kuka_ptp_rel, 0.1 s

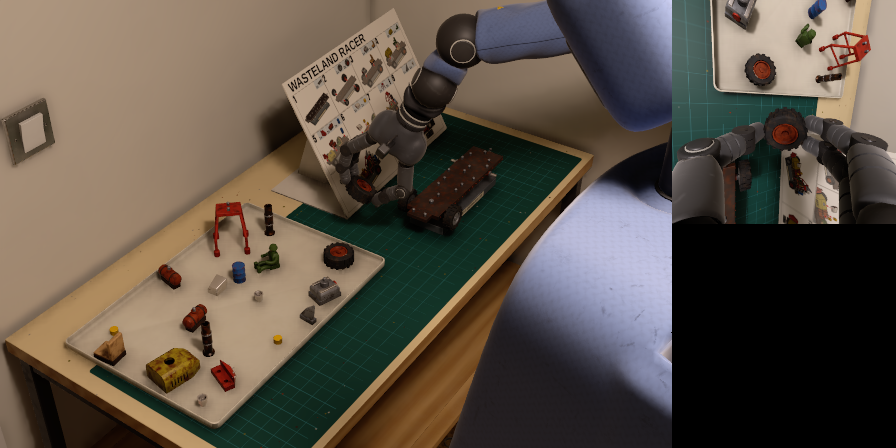R joints 93 57 -106 103 -49 -8 114, 858 -330 125, 40 24 -89, 85 26 45, 48, tips 0 -35 176, 15 35 178, -15 35 178. Torso joints 789. Base. Camera -299 648 1151, 63 -50 -59, -62 -78 -1

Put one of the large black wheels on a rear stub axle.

PTP_REL {A1 -1.02, A2 3.47, A3 0.16, A4 1.16, A5 4.35, A6 0.75, A7 1.00}
GRIP(33.2)
SET_middle({middle_x 0.0, middle_y 1.0, middle_z 0.1})
